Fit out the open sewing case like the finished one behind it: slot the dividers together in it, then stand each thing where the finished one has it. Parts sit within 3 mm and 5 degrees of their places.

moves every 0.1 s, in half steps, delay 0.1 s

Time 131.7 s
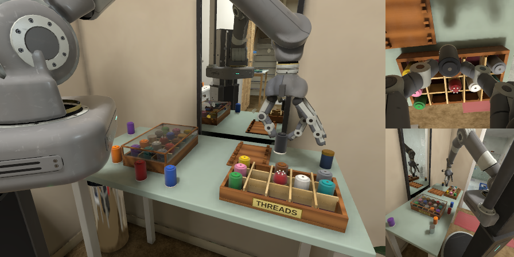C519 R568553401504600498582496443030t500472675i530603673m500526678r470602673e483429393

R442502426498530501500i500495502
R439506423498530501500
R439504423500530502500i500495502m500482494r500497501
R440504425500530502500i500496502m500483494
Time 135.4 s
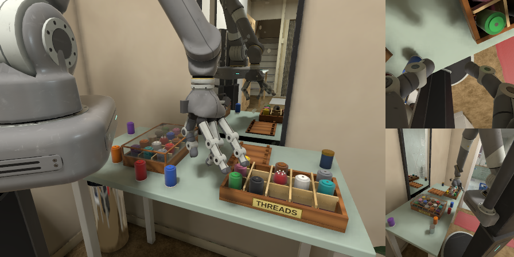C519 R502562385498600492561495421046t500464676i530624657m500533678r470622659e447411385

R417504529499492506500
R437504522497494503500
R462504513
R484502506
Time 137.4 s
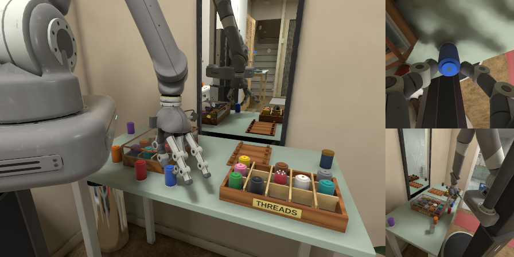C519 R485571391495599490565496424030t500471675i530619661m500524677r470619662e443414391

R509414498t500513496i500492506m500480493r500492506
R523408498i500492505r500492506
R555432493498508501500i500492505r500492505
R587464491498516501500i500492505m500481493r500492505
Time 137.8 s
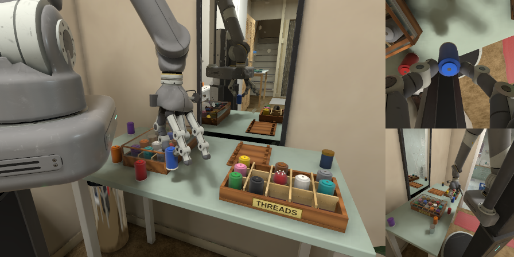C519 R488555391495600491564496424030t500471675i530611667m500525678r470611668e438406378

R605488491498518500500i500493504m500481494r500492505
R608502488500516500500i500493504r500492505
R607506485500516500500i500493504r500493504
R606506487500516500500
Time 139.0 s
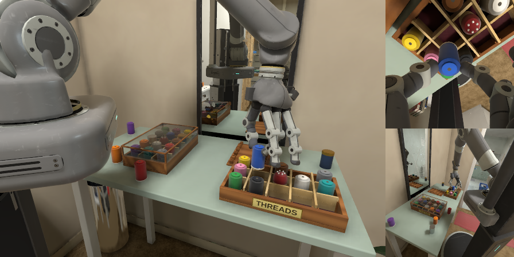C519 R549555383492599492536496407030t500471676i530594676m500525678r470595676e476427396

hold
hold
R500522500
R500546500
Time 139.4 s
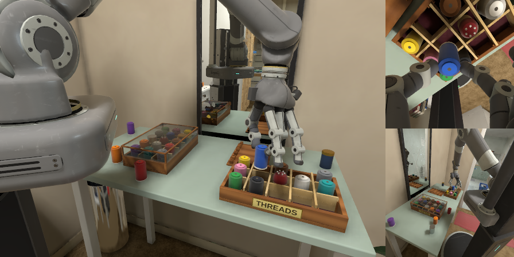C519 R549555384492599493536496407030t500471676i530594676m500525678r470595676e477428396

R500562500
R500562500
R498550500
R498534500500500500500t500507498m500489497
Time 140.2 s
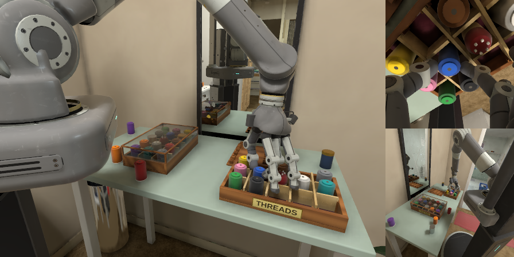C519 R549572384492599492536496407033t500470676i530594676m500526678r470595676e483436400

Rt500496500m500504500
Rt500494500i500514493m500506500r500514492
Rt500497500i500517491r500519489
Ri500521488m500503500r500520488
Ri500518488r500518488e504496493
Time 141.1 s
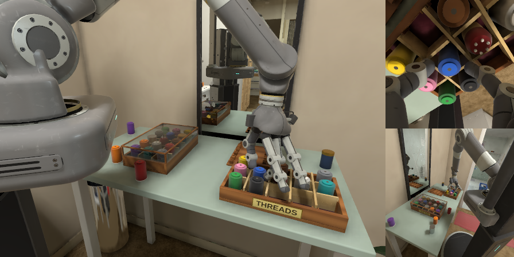C519 R549572383492599492536496407045t500465676i530623658m500533678r470621660e487432393

Rr500505496e523478458
Rr500505496e522482460
Rr500504496e520484460
Rr500501499e520486460
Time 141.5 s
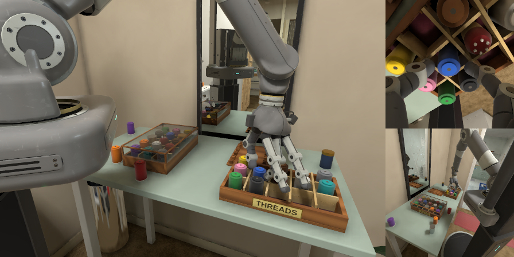C519 R549572383492599492536496407045t500465676i530624657m500533678r470624657e492428384

Rr500501499e520488460
Rr500503497e520490462
R500498500r500503497e520490462
R498476501e500480467
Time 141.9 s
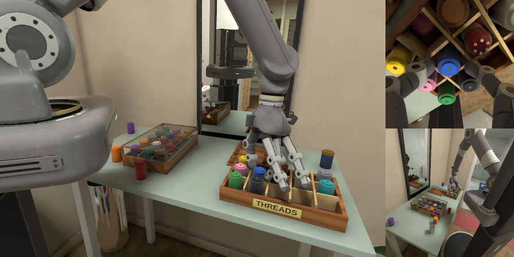C519 R549572383492599492536496407045t500465676i530625657m500533678r470623659e496425375

R493446502e473466475
R466436512e450456484
R432448526500500498500e436452491
R409472535
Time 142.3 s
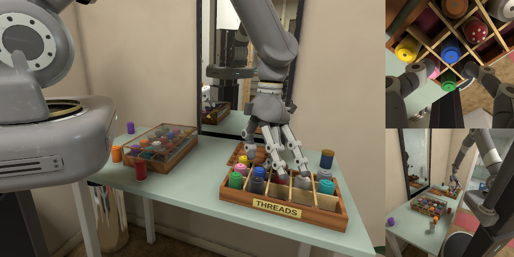C519 R544562385493599493536496407045t500465676i530625657m500533678r470622659e486416371

R398490539
R395502540500500498500
R397504541
R395504540
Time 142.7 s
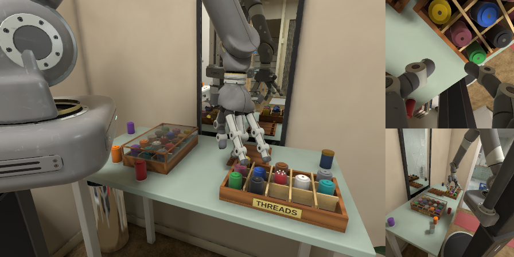C519 R522560394495600493536495407045t500465676i530625657m500533678r470622659e473410372

R397504541500500498500
R397504541
R396502538502500499500
R396502538
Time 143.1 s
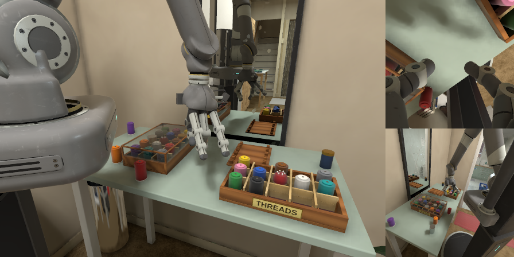C519 R496561404497600494535495407045t500465676i530625657m500533678r470622659e461407374

R398504539
R397504541500500498500
R395504540
R395502540502500499500
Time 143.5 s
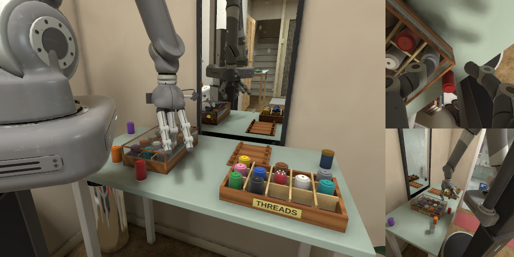C519 R476561412498600494535495406045t500465676i530625657m500533678r470622659e449406376

R398502539502500499500
R398504539
R395504540502500499500
R399502541
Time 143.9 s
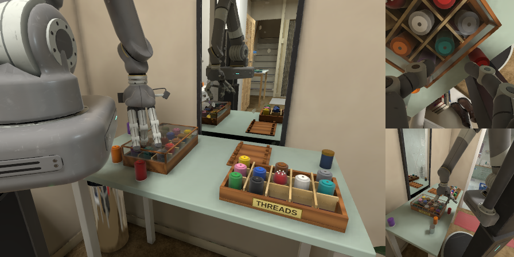C519 R453562421500600495535495406045t500465676i530625657m500533678r470622659e438407379

R402502538
R421502530500498500500
R441502523
R466502512502500500500
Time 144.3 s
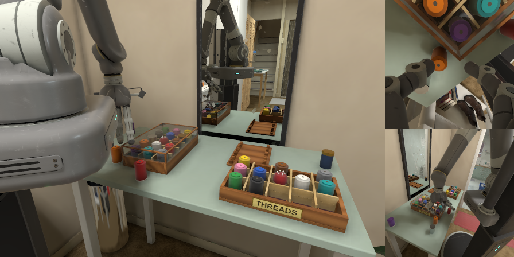C519 R434563428502600495535495407045t500465676i530625657m500533678r470622659e428409381

R489500503
hold
hold
R500526500
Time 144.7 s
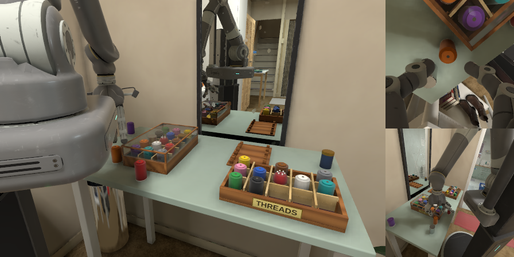C519 R431563429501600496535496406045t500465676i530625657m500533678r470622659e428409381

R500550500
R500550502
R500538500t500504500m500495500r500502498
R500522498t500505500m500494500
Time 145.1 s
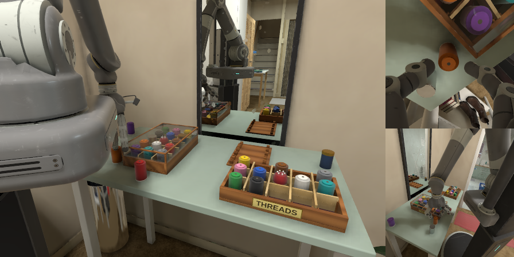C519 R431572430501600496535496406045t500465676i530625657m500533678r470622659e427414390

R500510500
Rt500505500m500495500r500503497
Rt500505500m500496500
Rt500507498i500497503m500487496r500502498
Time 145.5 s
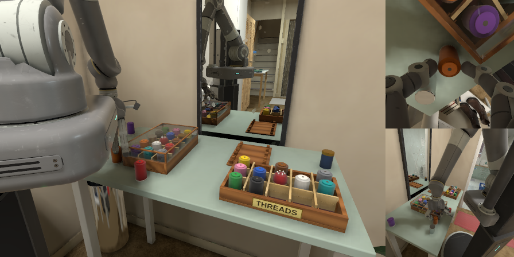C519 R430574430501600496535496406034t500470676i530625657m500527679r470621660e427415391

Rt500514495i500494505m500476490r500498501
R500494498t500515494i500493506m500474489r500494505
R500468498t500513495i500492506m500478492r500493506
R502438500t500514496i500492506r500494504
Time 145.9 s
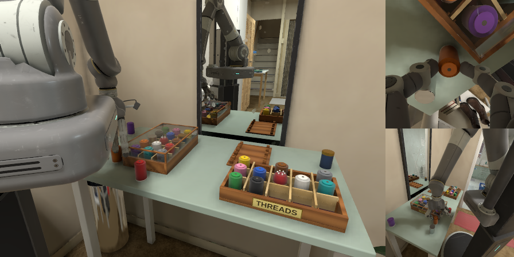C519 R431571429501600496535496406030t500471675i530618662m500525677r470614666e427413388

R504412499t500515496i500492506r500495503
R514404493i500492505m500477492r500496503
R543422484t500515495i500492505r500493504
R575450473i500492505
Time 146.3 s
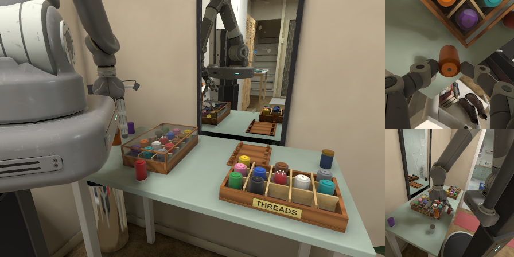C519 R437551427501600497535496406030t500472675i530607669m500525678r470606671e431404372

R594478468498500500500t500514496i500492505m500478493r500497502
R601494467t500513496i500492505m500479493r500496502
R602500463i500492504r500496502
R600500461t500512496m500480493r500498501
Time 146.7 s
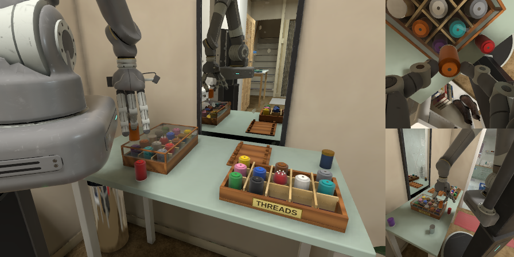C519 R459550419501600496535496407030t500472675i530598675m500525678r470601674e439401366

R601500459m500481494r500498501
R599500458t500511497i500497501m500482494r500497501
R597502458r500498501
R595500456r500498501
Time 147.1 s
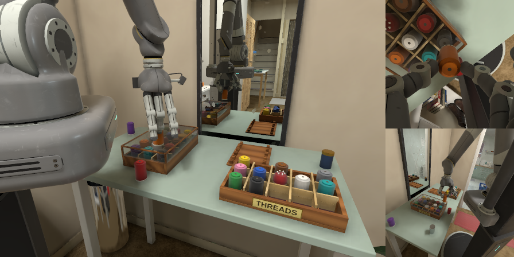C519 R481550410501600496535496407030t500471675i530595676m500525678r470599675e446401365

R596500452r500497501
R595500449m500483495r500498501
R595500449
R593500449r500498501
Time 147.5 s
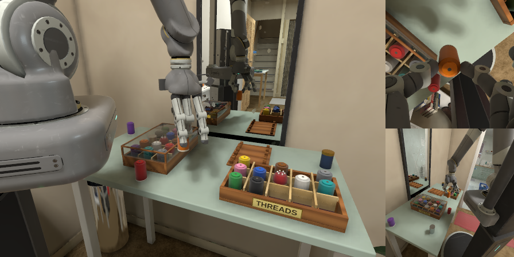C519 R500550400501600496535496407030t500471675i530594676m500525678r470597676e454402365

R592500446
R592500446t500510497m500484495r500499500
R593500447r500499500
R594500445t500509497
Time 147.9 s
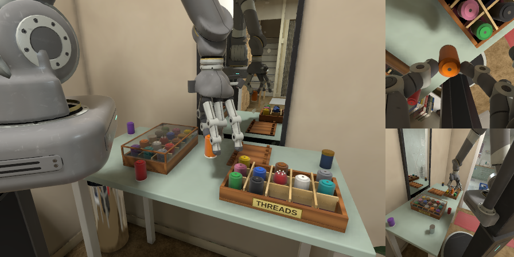C519 R523550387501600496535496407031t500471675i530594676m500525678r470595676e463404365

R592500444m500485495
R590500444
R592500446
R592500446
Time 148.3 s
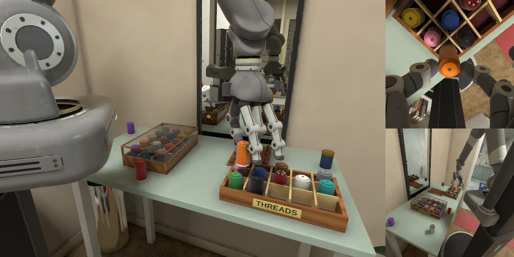C519 R540550376501600496535496407031t500471675i530594676m500525678r470595676e475408365

R592500444
R592500444
R589502448
R580508452
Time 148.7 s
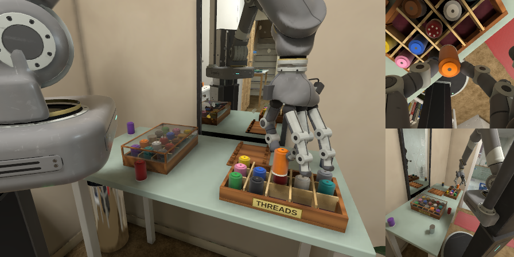C519 R561550364501600496535496406031t500471675i530594676m500525678r470595676e488414364

R553520468
R527530484
R509520496
R502506500
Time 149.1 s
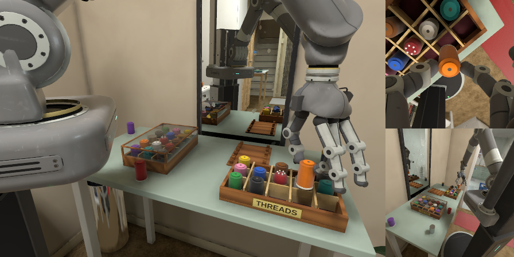C519 R569555359501600496535496407031t500471675i530594676m500525678r470595676e495419363

hold
hold
R500520502
R498544501
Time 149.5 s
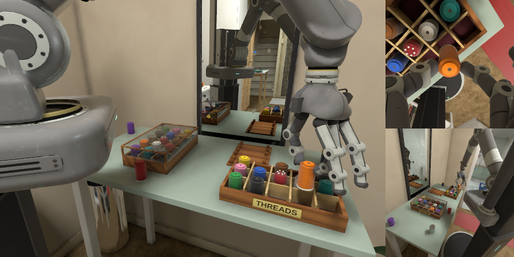C519 R569557360501600496535496407031t500471675i530594676m500525678r470595676e496420364

R500560500
R500564500
R500552500500500500500
R500534500t500508498m500488496
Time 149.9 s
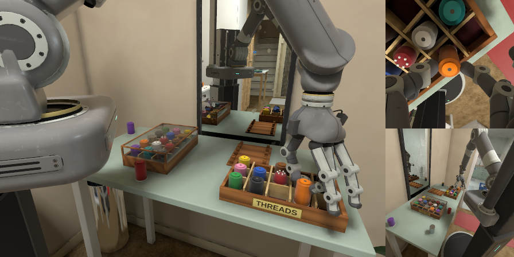C519 R568570360501600496535496407031t500471675i530594676m500525678r470595676e503426366

R500518502t500503499m500496499
Rt500499500m500501500
Rt500498500m500502500
Rt500496500m500503500
Rt500495500m500504500
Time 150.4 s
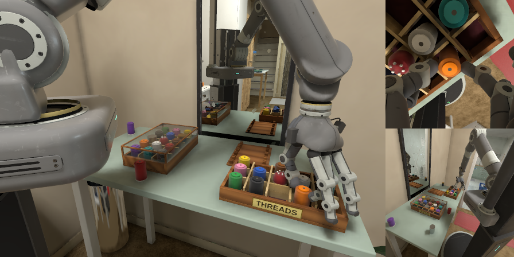C519 R568572360501600496535496407035t500470676i530594676m500528678r470595676e504427366

Rt500494500i500514493m500506500r500515492
Rt500497500i500517491m500504500r500517491
R498492500i500517490r500517490
R496462501i500516489r500516489
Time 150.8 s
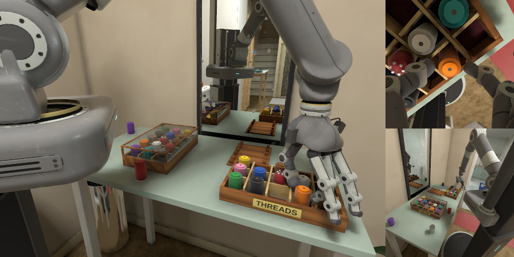C519 R568572360501600496535496407045t500465676i530607670m500533678r470608670e504427366

R484438508t500499500i500514490r500514490
R454438528i500511492r500511491
R428456542i500506495
R413480553r500502498
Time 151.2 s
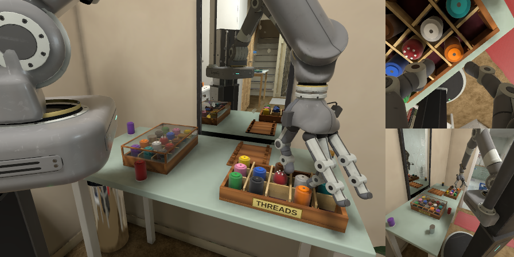C519 R559559365501600496535496406045t500464676i530624658m500533678r470621660e492417366

R408498556i500501499r500505496
R406504555i500503497
R406502557r500504496
R404502557r500501499
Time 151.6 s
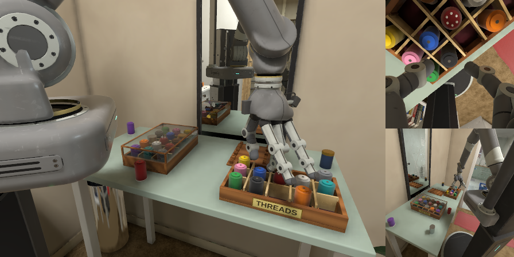C519 R541559376502600496535495406046t500464676i530622659m500533678r470625657e479411370

R406502555
R406504555
R404504555
R406502555
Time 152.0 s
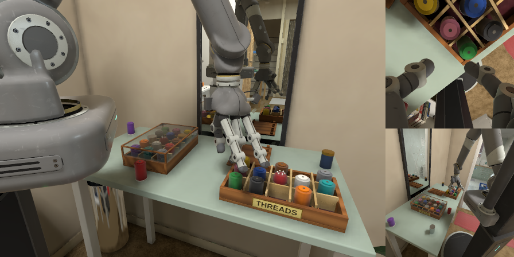C519 R517560390502600496535495406046t500464676i530622659m500533678r470625657e466408373

R406502555
R406502555
R404502555
R403502552
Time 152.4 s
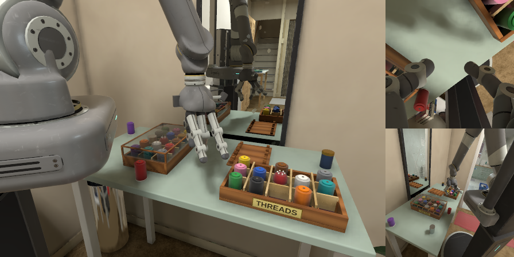C519 R499560401502600495535495406046t500464676i530622659m500533678r470625657e455406376

R403502550
R402502548502500500500
R400502545
R399502543
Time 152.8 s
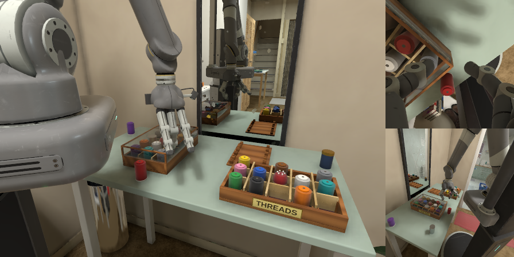C519 R477561412502600496535495406046t500464676i530622659m500533678r470625657e443406377

R399502541
R398502539
R397502534
R395502532
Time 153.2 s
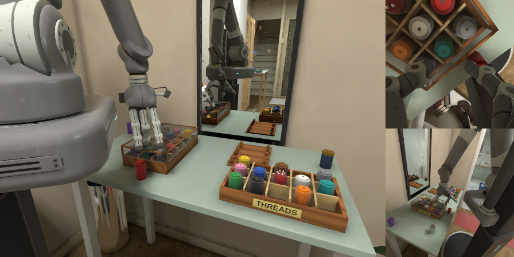C519 R455562420502600496535496406046t500464676i530622659m500533678r470625657e432407379

R395502532
R395502532
R397502532e465510508
R400504531e477512511
